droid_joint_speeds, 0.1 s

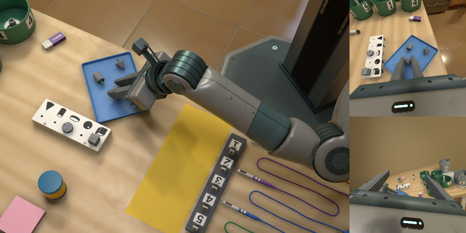R joints 10 35 23 136 -104 64 15, 559 -298 1144, 79 60 -8, 52 -74 -42, 128. L joints 42 28 -49 104 -130 68 1, 664 29 847, 40 -54 -74, -80 -60 0, 23. Torso joints 708. Camera 799 570 1770, -22 -40 -89, -89 45 1

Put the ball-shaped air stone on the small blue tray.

[0.00, 0.00, 0.00, 0.00, 0.00, 0.00, 0.00, 0.00, 0.00, 0.00, 0.00, 0.00, 0.00, 0.00, 0.00, 0.83, 0.000]
